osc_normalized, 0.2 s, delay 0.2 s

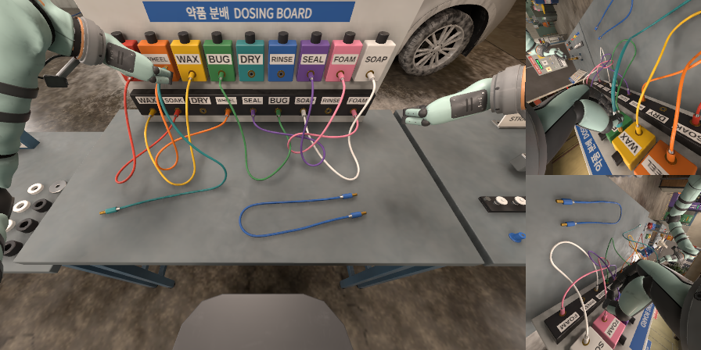R 494 -309 1076, 80 -1 -60, -19 95 -27, 0, tips 15 31 90, 15 47 91, 6 37 62. L 589 233 1105, 82 0 -57, 20 94 27, 5, tips 16 -38 102, 14 -56 94, 3 -55 108. Base. Head 0 45. Camera 156 0 1327, 58 0 -81, 0 -100 0

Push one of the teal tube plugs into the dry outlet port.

[0.000, 0.000, 0.000, 0.000, 0.000, 0.000, 1.00, 0.000, 0.000, 0.000, 0.000, 0.000, 0.000, 0.000, 0.000, 0.000, 0.081, 0.040, -0.316, -0.010, 0.010, 0.000, 1.00, 0.000, 0.000, 0.000, 0.000, 0.000, 0.000, 0.000, 0.000, 0.000, 0.000, 0.000, 0.000, 0.000, 0.000]
